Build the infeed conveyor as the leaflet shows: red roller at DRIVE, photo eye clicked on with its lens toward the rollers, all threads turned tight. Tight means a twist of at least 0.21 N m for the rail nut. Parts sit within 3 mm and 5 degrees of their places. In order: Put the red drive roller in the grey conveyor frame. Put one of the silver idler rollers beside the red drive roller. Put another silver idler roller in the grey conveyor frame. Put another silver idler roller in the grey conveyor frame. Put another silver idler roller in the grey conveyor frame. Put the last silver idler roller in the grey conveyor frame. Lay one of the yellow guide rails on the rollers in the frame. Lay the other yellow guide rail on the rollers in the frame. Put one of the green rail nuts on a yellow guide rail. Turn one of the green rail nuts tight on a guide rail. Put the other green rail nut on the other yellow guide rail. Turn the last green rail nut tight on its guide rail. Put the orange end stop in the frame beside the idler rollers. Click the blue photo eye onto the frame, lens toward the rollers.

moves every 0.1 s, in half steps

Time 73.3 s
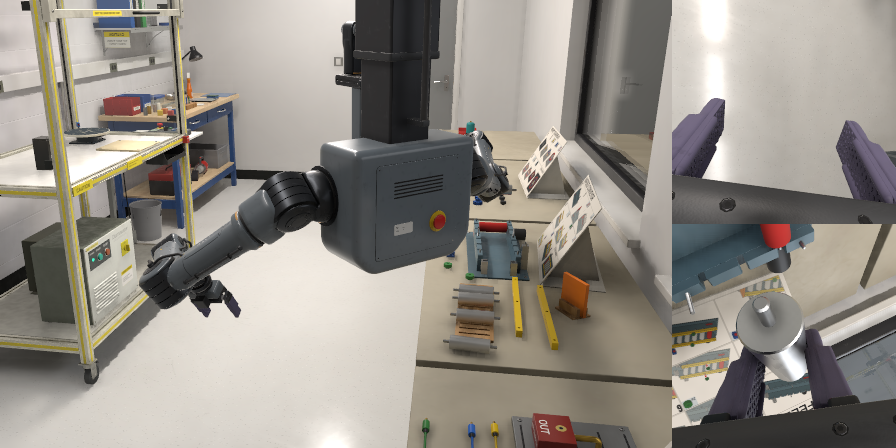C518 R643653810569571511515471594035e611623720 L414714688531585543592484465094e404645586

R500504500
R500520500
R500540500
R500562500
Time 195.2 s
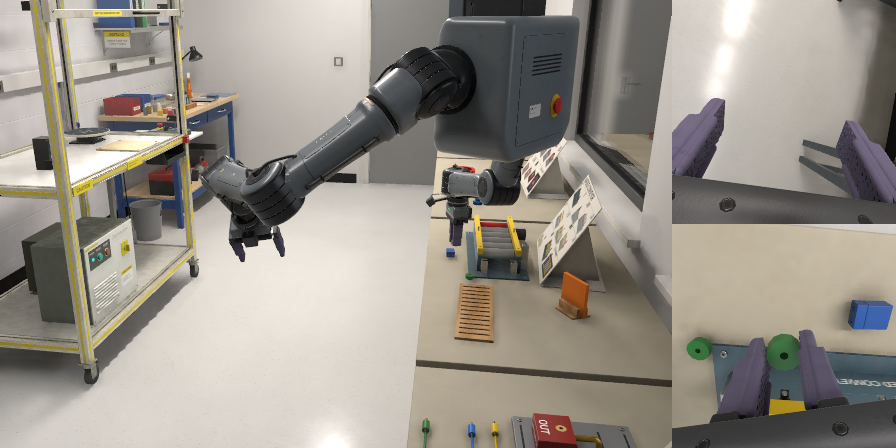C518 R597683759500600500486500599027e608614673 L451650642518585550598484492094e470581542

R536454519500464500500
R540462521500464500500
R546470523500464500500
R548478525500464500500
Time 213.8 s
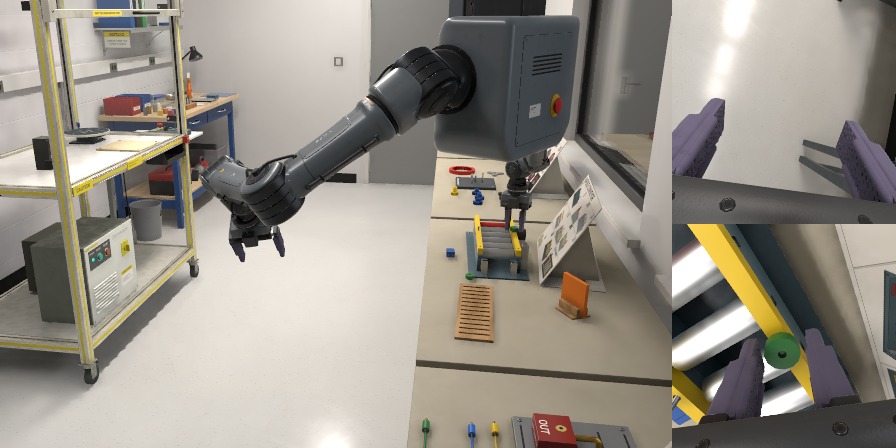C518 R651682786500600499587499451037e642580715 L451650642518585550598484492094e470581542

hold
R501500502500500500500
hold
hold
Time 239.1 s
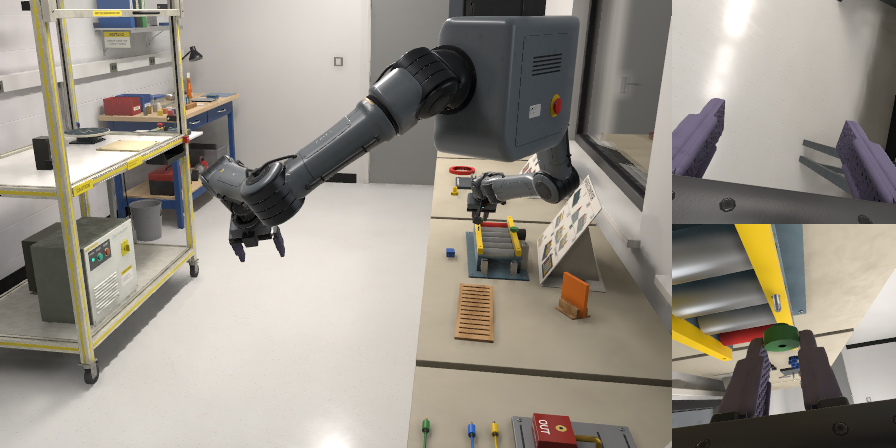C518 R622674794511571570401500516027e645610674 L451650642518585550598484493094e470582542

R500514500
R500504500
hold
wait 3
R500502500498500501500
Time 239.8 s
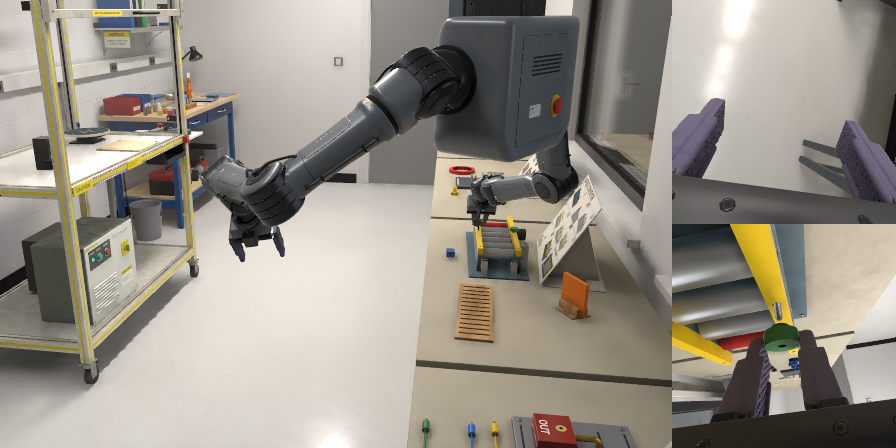C518 R622675794511571570401500516027e644610674 L451650642518585550598484492094e470582542

R500504500496500501500
R500506500
R498508501
R499512498
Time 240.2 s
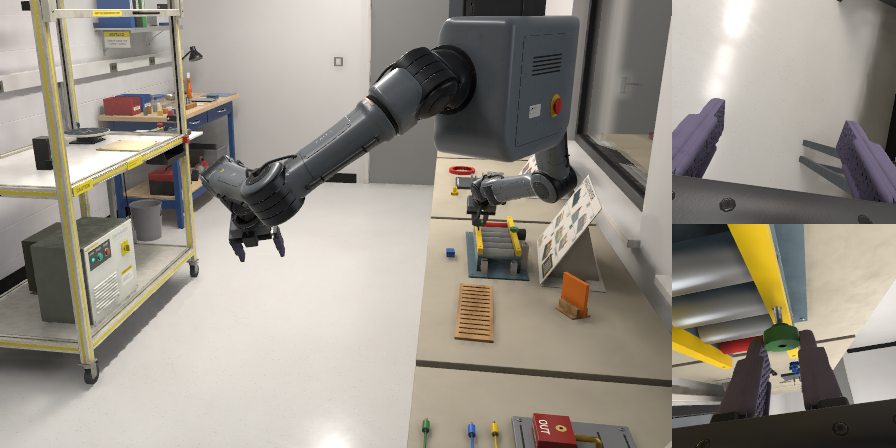C518 R622677795511572568401500516027e643610675 L451650642518585550598484492094e470582542

R500512500
R500500500
hold
hold
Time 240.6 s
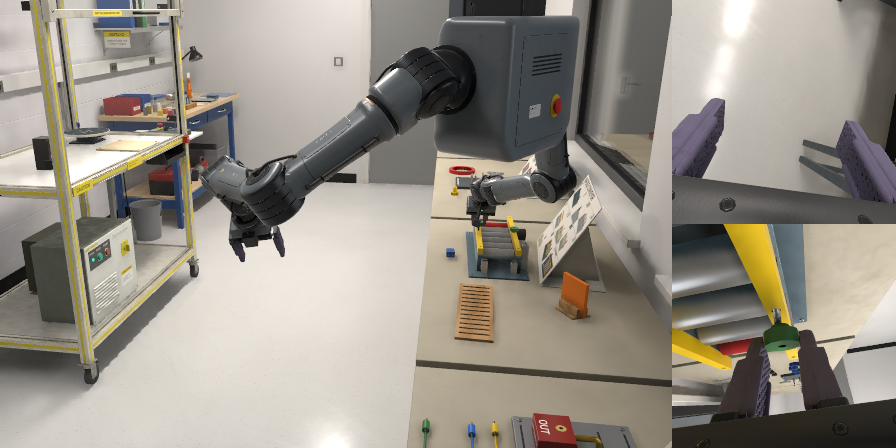C518 R622677795511572568401500516027e643610675 L451650642518585550598484492094e470582542

hold
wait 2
R502494499
R502490499
hold
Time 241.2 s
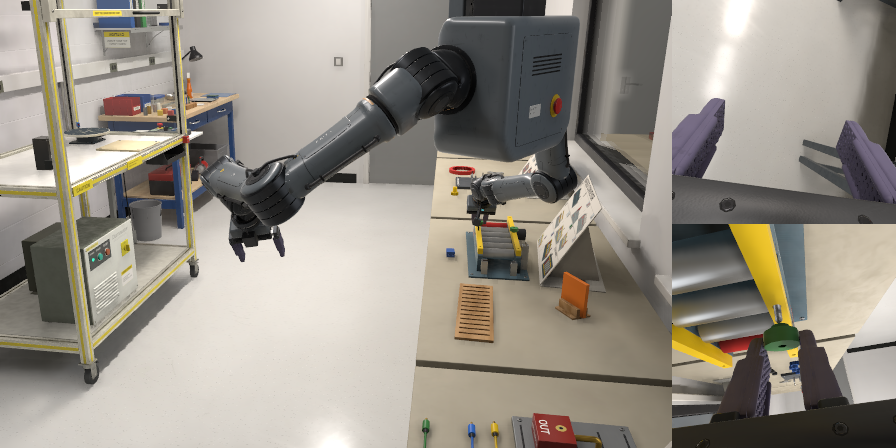C518 R622676794511572568401500516027e644610675 L451650642518585550598484492094e470582542

hold
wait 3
R499500498
R499502498502500499500
R499506498
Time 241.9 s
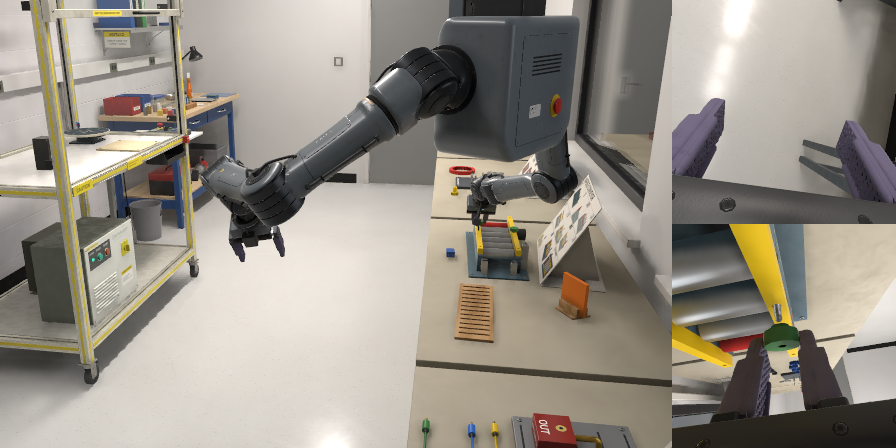C518 R622676794511572569401500516027e644610674 L451650642518585550598484492094e470582542

R500508500
R500510500
R500510500
R500510500
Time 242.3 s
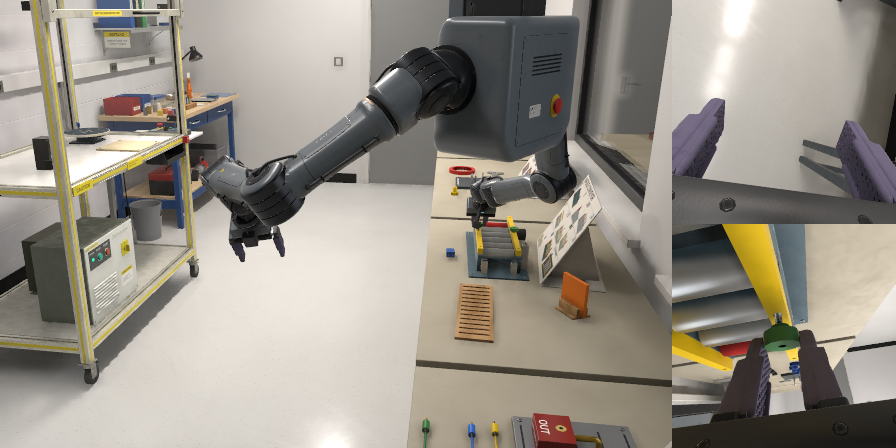C518 R622678794511572569401500516027e643610675 L451650642518585550598484492094e470582542

R500510500
R500510500
R499510498
hold
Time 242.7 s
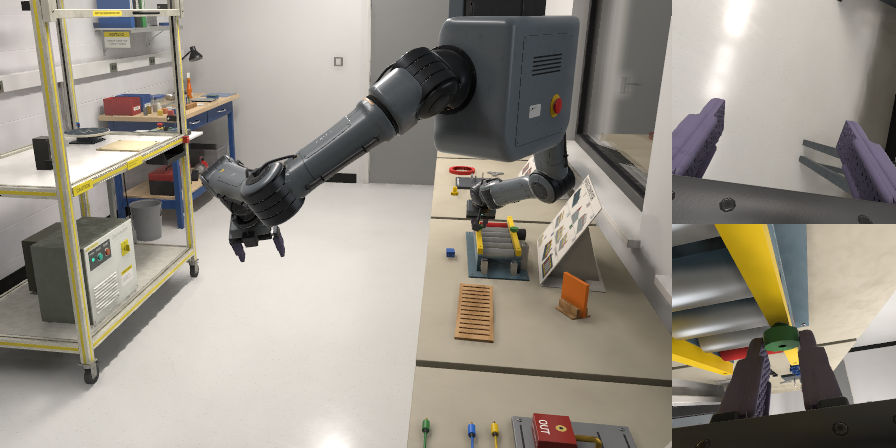C518 R622680794512572569401500516027e642610675 L451650642518585550598484492094e470581542

R500500500
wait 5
R500500500500500500513
hold
hold
hold
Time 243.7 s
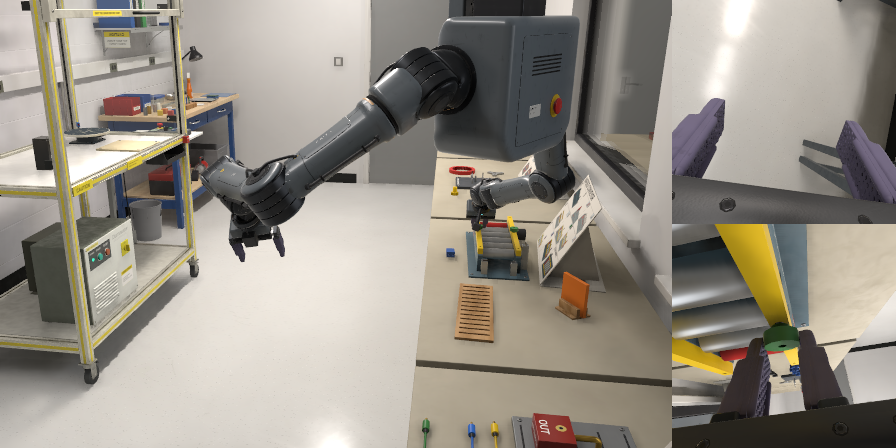C518 R622680794512572569401500516027e642610675 L451650642518585550598484492094e470582542

hold
hold
hold
R499488498
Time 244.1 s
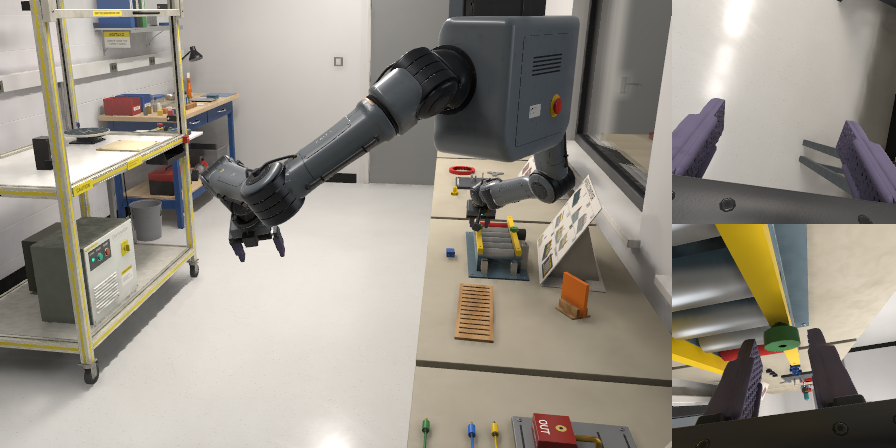C518 R622680794512572569401500516040e642610675 L451650642518585550598484492094e470582542

R498470494
R498464494494502502500
R500470497484502504500
R500476500475500506500
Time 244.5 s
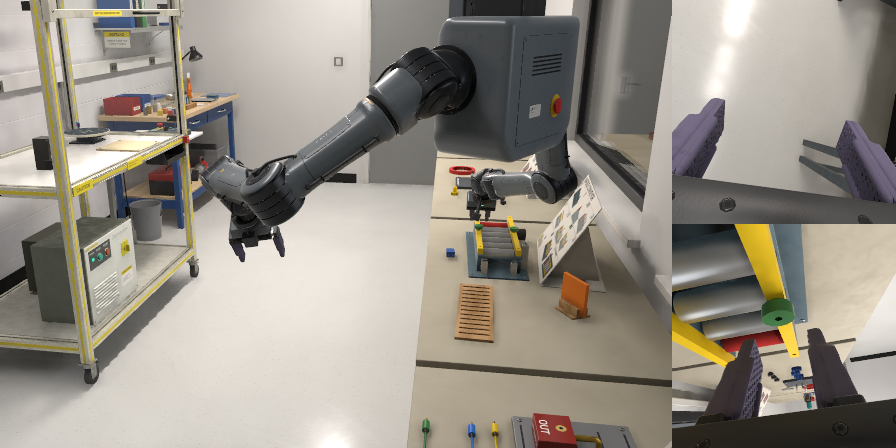C518 R622672793510577563401500517040e644610674 L451650642518585550598484492094e470582542

R500484500469500505500
R500490497466500505500
R500492497465500506500
R500492497466500507500
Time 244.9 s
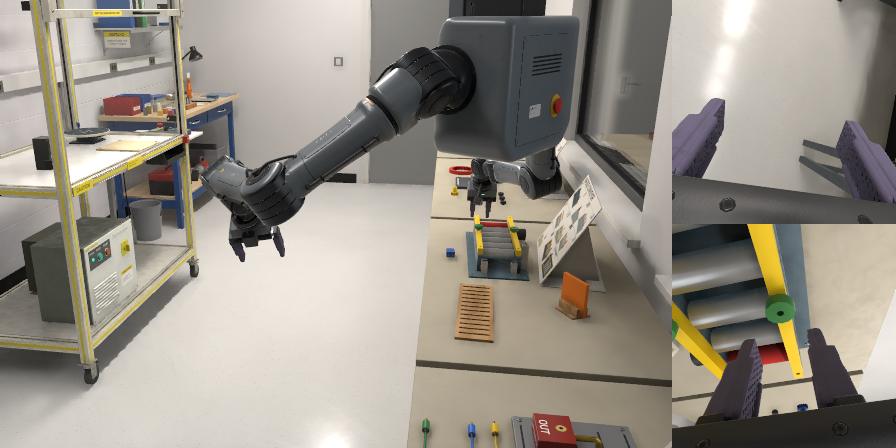C518 R622670793507591541401500517040e636610681 L451650642518585550598484493094e470582542

R499490498466500507500
R499490498465500506500
R500488500465500506500
R500488500469500505500
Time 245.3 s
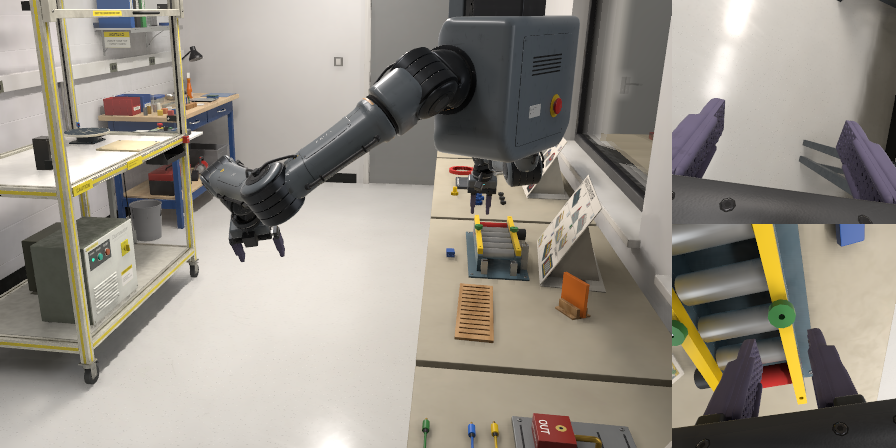C518 R622668792502599517401499517040e627605693 L451650642518585550598484493094e470582542

R499490498474500504500
R499494498480500502500
R500496500488500501500
R502496499493500500500
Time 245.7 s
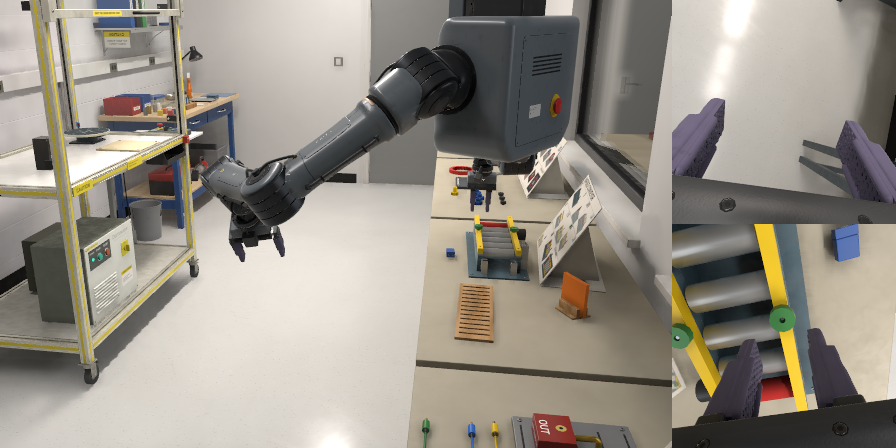C518 R622666792500600504401500517040e624600701 L451650642518585550598484492094e470582542

R500498497494500502500
R500498500496500501500
R500498500497500500500
R500498500497500500500
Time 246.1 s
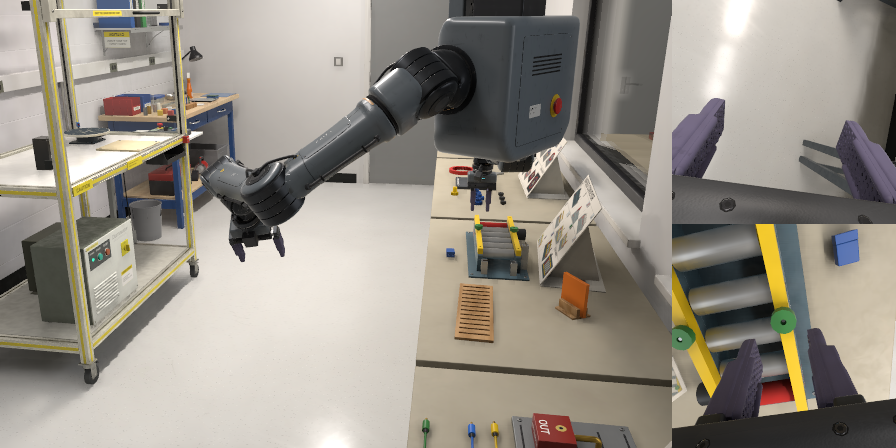C518 R622666792500600501401500517040e624598703 L451650642518585550598484492094e470582542

R500500500498500501500
hold
hold
hold
hold
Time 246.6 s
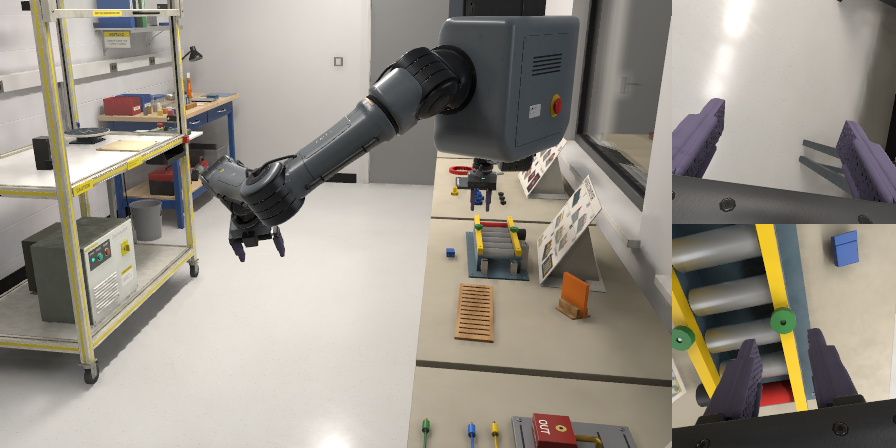C518 R622666792500600500401499517040e624598704 L451650642518585550598484492094e470582542

R502518499
R502536499499500498500
R500546500
R500548503
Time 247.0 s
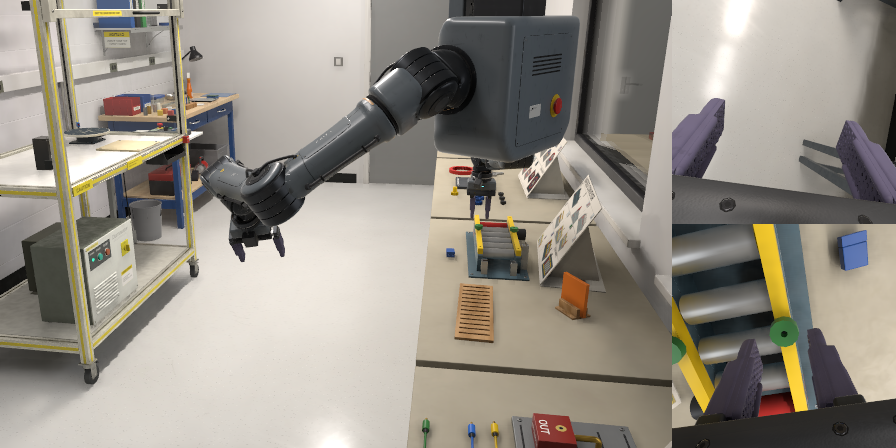C518 R622673792500600499401500517040e625596705 L451650642518585550598484492094e470582542

R501542502
R500532500
R500524500
R500518500
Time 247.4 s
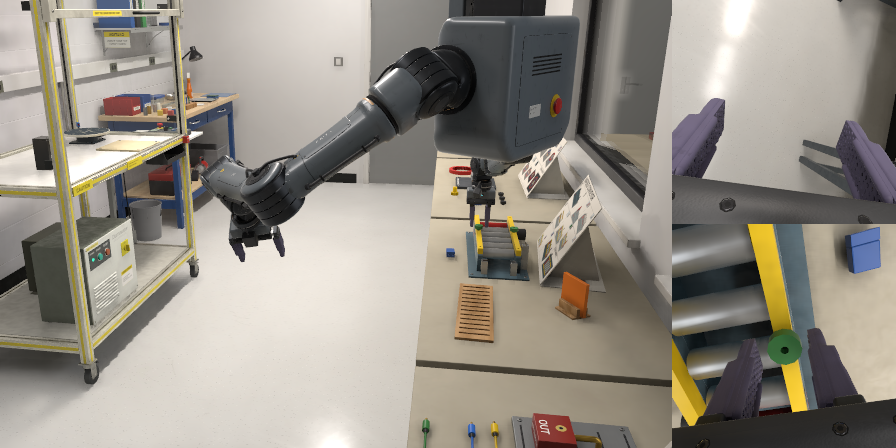C518 R622681792500600499401500517040e625593708 L451650642518585550598484492094e470582542

R500510500
hold
hold
R500500500500456500500
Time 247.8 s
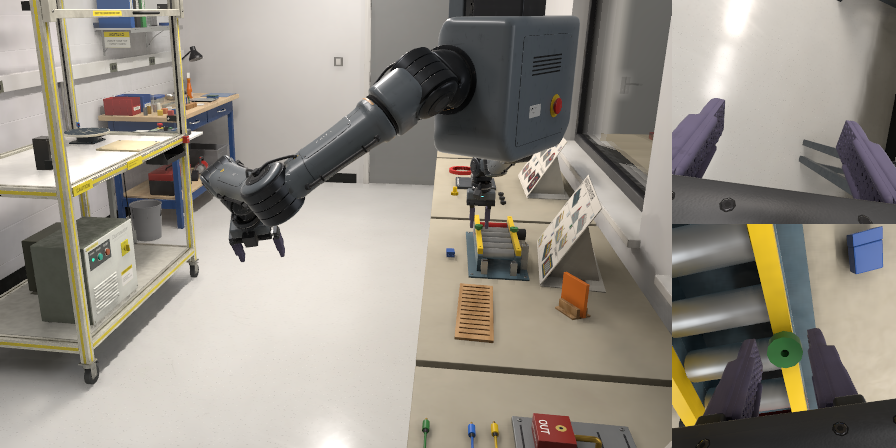C518 R622682792500600500401500512040e625593709 L451650642518585550598484492094e470582542

R500502500500412500500
R501498502500398500500
R500498500500398500500
R499500498500398500500
